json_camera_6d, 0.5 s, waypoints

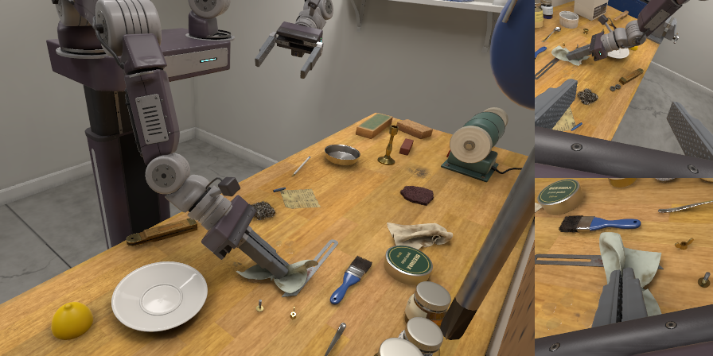R 23 164 686, 74 66 12, -27 46 -85, 2. L 34 -277 935, -42 76 -50, -91 -32 28, 110. Camera 1395, 6 -87 -49
{"right": {"position": [0.023, 0.164, 0.686], "rotation": [0.617, -0.593, -0.518, -0.270, 0.458, -0.847], "gripper": 0.002}, "left": {"position": [0.034, -0.277, 0.935], "rotation": [-0.049, -0.573, -0.818, -0.907, -0.319, 0.277], "gripper": 0.110}}

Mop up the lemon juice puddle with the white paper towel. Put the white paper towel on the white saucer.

{"right": {"position": [0.026, 0.163, 0.690], "rotation": [0.618, -0.592, -0.518, -0.268, 0.461, -0.846], "gripper": 0.003}, "left": {"position": [0.034, -0.277, 0.935], "rotation": [-0.049, -0.573, -0.818, -0.907, -0.318, 0.277], "gripper": 0.110}}
